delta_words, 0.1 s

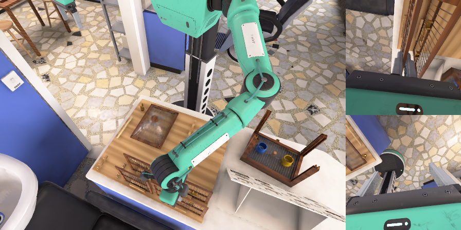R -476 462 881, 0 100 0, -76 0 65, 110. L 9 735 172, 19 98 -9, 42 1 91, 5. Base. Camera 930, -2 81 59, 100 2 0

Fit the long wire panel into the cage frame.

R away 1 tipaway 0 L up 40 tipaway 0 close 5 B500500500
